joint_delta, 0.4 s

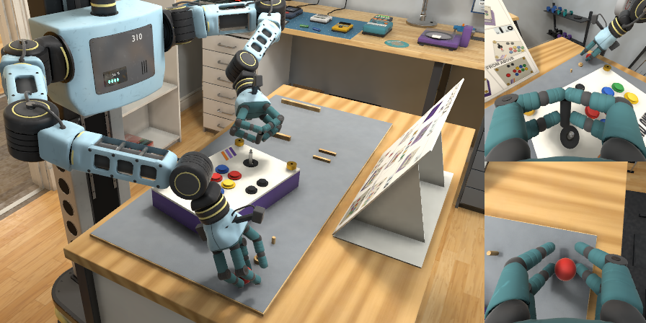R joints 84 35 -93 65 -98 52 -78, 695 -203 39, 49 18 -85, 35 -94 0, 27, tips 18 -22 131, 19 21 131, -19 22 131, -19 -22 131. L joints 101 56 -110 130 -150 38 -17, 518 59 148, 71 -52 -48, -58 -81 3, 0, tips 18 6 108, 19 -7 108, -19 -13 108, -19 13 108. Torso joints 655. Base. Camera 1082 -743 679, -52 68 -52, 78 63 3

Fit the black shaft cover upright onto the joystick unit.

R504501499501502503500501t500500500i500501501m500484495r500517495 L226603675415338088400500t500499499i500503498m500503498r500497498 T497
